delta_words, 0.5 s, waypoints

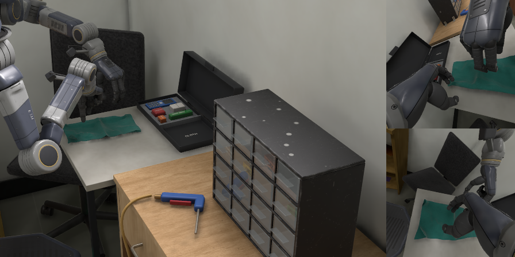R -357 941 1840, -8 100 2, 3 -2 100, 40, tips 15 20 125, 23 74 126, 6 74 126, -10 40 66, -21 39 59. L -290 941 1962, -2 100 -7, -83 2 56, 40, tips 15 -19 124, 24 -74 126, 6 -74 125, -10 -40 66, -22 -39 60. Base. Camera 996, 0 48 88, 100 0 0

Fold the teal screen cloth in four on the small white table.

R right 75 near 13 cw 31 tipleft 5 open 1t500500500i500500500m500500500r500500500l500500500 L left 43 near 38 tipnear 4 ccw 31 tipleft 3 open 1t500500501i500500500m500500501r500500500l500500500 B500500500
